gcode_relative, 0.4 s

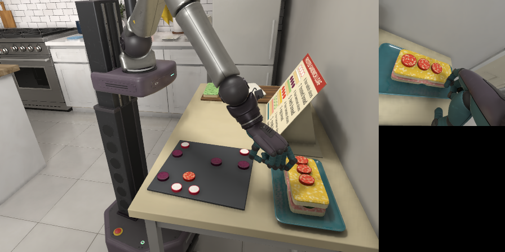R 626 -213 87, 1 0 -100, 98 -21 1, 30, tips 16 16 107, 16 78 108, 6 43 74, -10 41 66, -22 39 59. Base. Camera 683 -800 522, -40 78 -47, 90 44 -4

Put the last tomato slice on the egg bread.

G91 G1 X-90.1 Y-16.7 Z-12.8 A0.2 B0.3 C-13.7 S29.9
